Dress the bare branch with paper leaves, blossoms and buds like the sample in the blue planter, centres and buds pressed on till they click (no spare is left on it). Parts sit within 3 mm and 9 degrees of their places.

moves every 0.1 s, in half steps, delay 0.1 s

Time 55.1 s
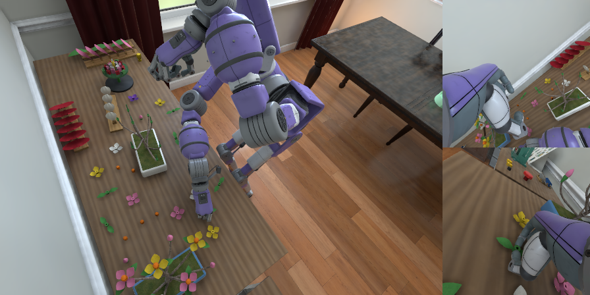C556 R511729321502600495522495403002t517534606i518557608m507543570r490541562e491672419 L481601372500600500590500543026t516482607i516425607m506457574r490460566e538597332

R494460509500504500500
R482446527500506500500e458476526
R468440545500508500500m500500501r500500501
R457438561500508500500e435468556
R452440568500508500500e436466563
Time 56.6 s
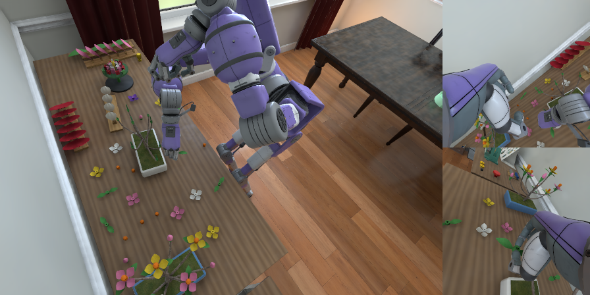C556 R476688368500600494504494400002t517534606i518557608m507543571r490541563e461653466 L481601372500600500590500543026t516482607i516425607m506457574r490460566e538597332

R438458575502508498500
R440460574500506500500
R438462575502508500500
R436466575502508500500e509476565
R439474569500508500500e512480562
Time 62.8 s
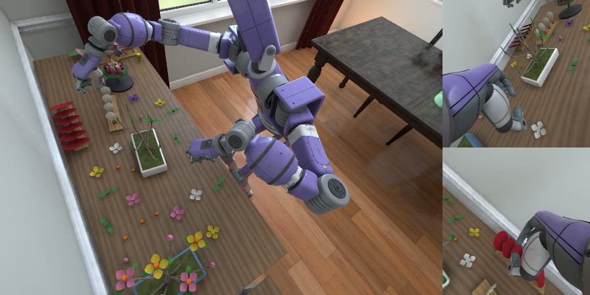C556 R395656412498600496428495431009t517530606i517565608m506543574r490540566e460634485 L503672349498600500598502482014t517474606i517434608m506457575r490460566e590638308

R472492507502510502500 L543598490500522502500t500498499i501503498m500500499r500500499
L544598495502522500500t501491497i502510496m500500497r500500497
L546596497502520500500t500499500i500501500m500499500r500501500
L545596499500520502500t500496499i500503499m500500499r500500499
L540594504500518502500t500503502i499495502m500500502r500500501
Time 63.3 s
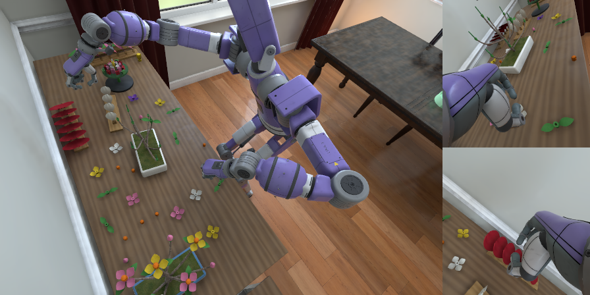C556 R390655413497600497424495435009t517530606i517565608m506543574r490540566e460631481 L516699348497600502593504462006t518468605i518440606m506456573r490460565e607638312

L536590505502516502500t500502501
L525576505502512500500r500500501
L516554503500508500500
L507530504
L502510500
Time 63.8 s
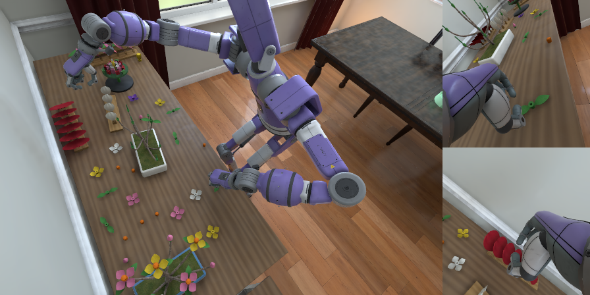C556 R390655413496600497424495435009t517530606i517565608m506543574r490540566e460631481 L523719349496600502587505452009t518470606i518436607m506457574r490460566e608640313

L500500500500500500500
hold
L500502502
L500514510
L502528519
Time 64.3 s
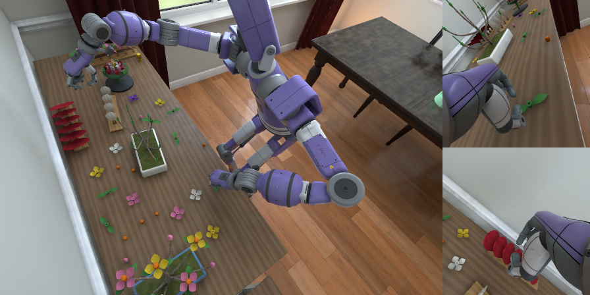C556 R390655413496600497424495435009t517530606i517565608m506543574r490540566e460631481 L523720350495600502587505452009t518470606i518436607m506457574r490460566e608640312

L503534517
L502534509
L501528504
L502522502
L500512500
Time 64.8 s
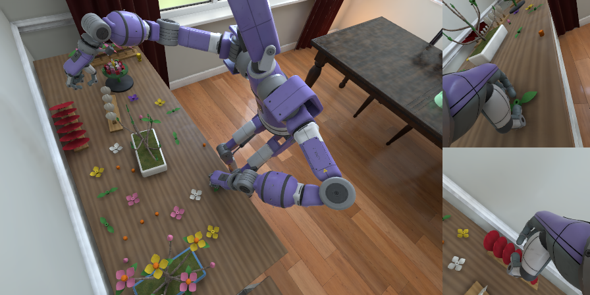C556 R390655413496600497424495435009t517530606i517565608m506543574r490540566e460631481 L523728353496600502587505452009t518470606i518436607m506457574r490460566e605644312

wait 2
Lt500498500i500502500
Lt500495500i500505500
hold
Li501505500
Li500504500
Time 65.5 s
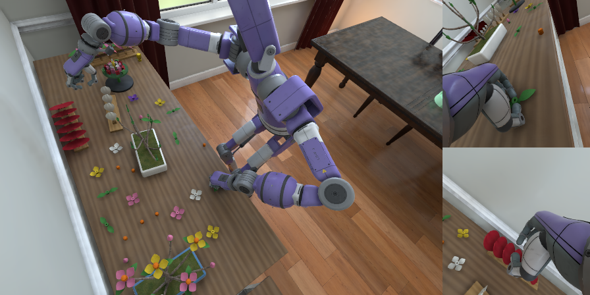C556 R390655413496600497424495435009t517530606i517565608m506543574r490540566e460631481 L523729353496600502587505452004t517466606i518440608m506457574r490460566e604645311

Lt500502500i500501499m500500499r500500499
Lm500500497r500500498
Lt500499499i500502499r500500497
Lm500500497
Lr500499498
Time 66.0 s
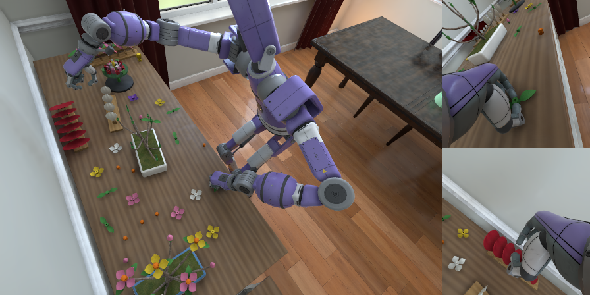C556 R390655413496600497424495435009t517530606i517565608m506543574r490540566e460631481 L523729353496600502587505452004t517467606i518441607m506457572r490460564e604645311

Lm500500498
L500496500
L498482500500496500500
L492462498500492500500
L472442498500482500500m500500501
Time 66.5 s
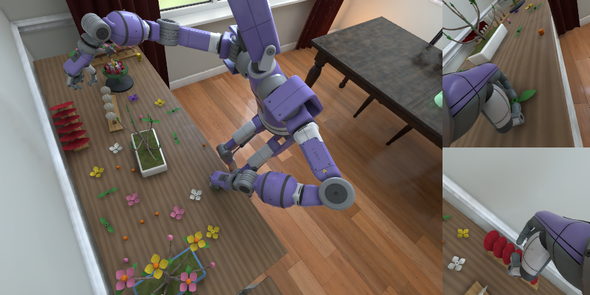C556 R390655413496600497424495435009t517530606i517565608m506543574r490540566e460631481 L523727353496600502588505453002t517466606i518442608m506457569r490459562e605644312

L451432500500472500500t500500501i500501500
L434426503500466500500r500501501
L426424503500466500500
L420426504500466500500t500499499m500500501
L418430504500466500500i500502499
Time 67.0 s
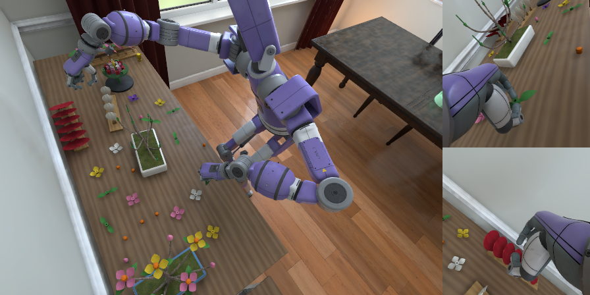C556 R390655413496600497424495435009t517530606i517565608m506543574r490540566e460631481 L509709353495600501597505476003t517466607i518442608m506457570r490460563e599646310

L415430505500464502500e404522491
L415432507500464502500e393514497
L414434509500464500500
L414436511500464500500
L412436511498464500500
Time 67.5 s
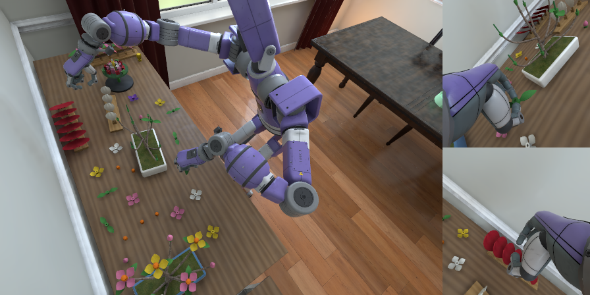C556 R390655413496600497424495435009t517530606i517565608m506543574r490540566e460631481 L487691354495600500600505509002t517466606i518442608m506457571r490460563e572651308

L414440511498464500500
L414440513500464502500
L416444513500464502500e395470546
L418448514498462500500e399464553
L422452515498462500500e408466559
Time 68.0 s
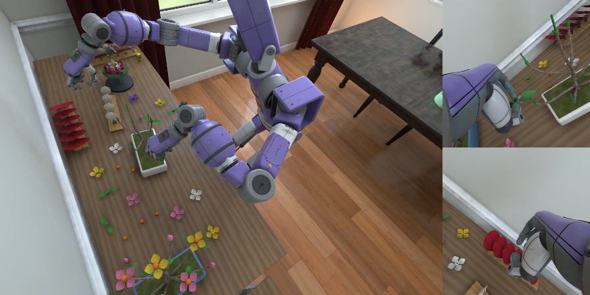C556 R390655413496600497424495435009t517530606i517565608m506543574r490540566e460632481 L463674357495600499591505542002t517466606i518442608m506457571r490460563e541648318

L428462514498464502500e420470561
L432470513500464502500e430472561
L443482509500464502500e443478558
L453494509500466500500t501499500i500501500e452484556
L470506506498474500500
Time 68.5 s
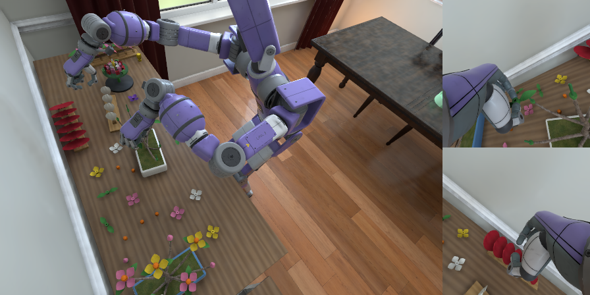C556 R390655413496600497424495435009t517530606i517565608m506543574r490540566e460631481 L444664361497600497571505571002t517466606i518442608m506457571r490460563e520639334

L485512503498482502500
L496508499500490502500i500502499
L500504500
hold
hold
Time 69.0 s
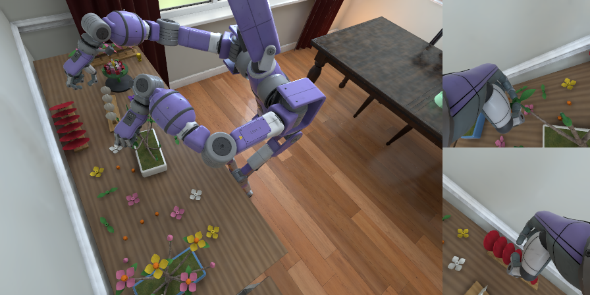C556 R390655413496600497424495435009t517530606i517565608m506543574r490540566e460631481 L440666362497600496559505581002t518466606i518442608m506457571r490460563e515639340

L500506500500506500500
L502512498500512500500
L502514498500510500500
L500514500
L500510500
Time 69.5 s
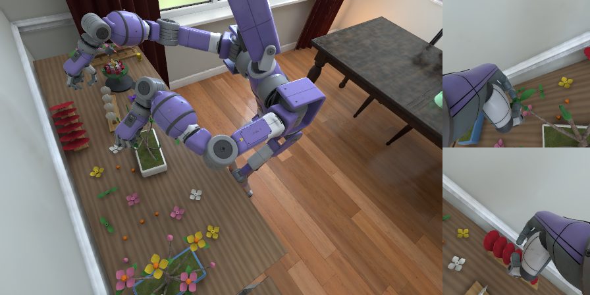C556 R390655413496600497424495435009t517530606i517565608m506543574r490540566e460631481 L440668362497600496564505577002t518466606i518442608m506457571r490460563e516640339

L500504500
hold
hold
L500502500t500498499
L500506500m500500499
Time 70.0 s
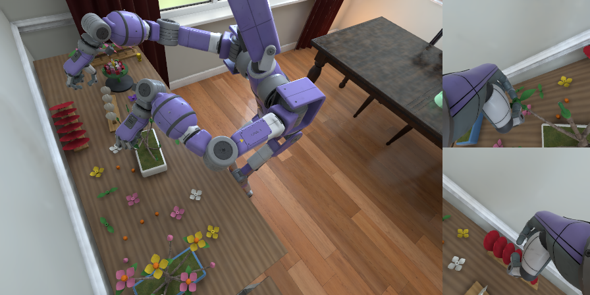C556 R390655413496600497424495435009t517530606i517565608m506543574r490540566e460631481 L440669362497600496564505577002t518466606i518443608m506457571r490460563e516641339

L500512500r500499499
L500516500
L500518500
L500520500
L498518500
